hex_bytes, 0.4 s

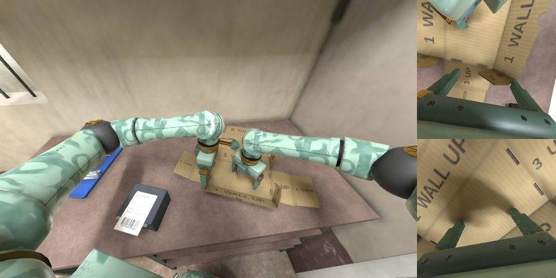R 149 512 315, 1 100 0, 65 -1 -76, 99. L 1 448 312, 0 100 -2, -27 -2 -96, 108. Base. Head 15 43. Camera 1377, 0 68 73, 100 0 0

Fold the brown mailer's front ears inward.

80080080080080080017E7FE62A7C480781180E2E3800800800800800
